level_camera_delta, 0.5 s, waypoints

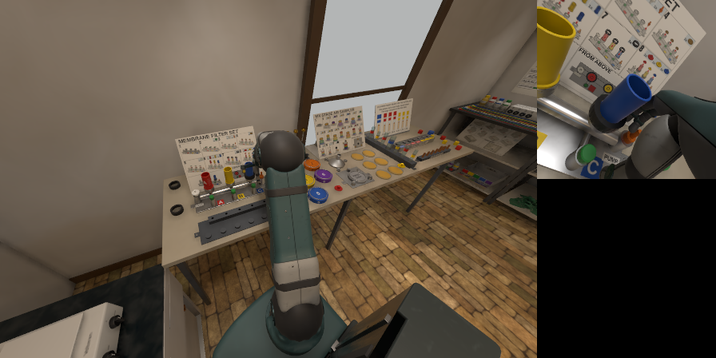R -60 608 726, 0 100 -1, -17 1 99, 67, tips 15 8 125, 23 94 125, 5 85 125. Base. Head -38 41. Camera 709, 0 65 76, 100 0 0

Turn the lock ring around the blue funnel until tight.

R502500500500500500493t501501500i502486501m501500500 B500500500
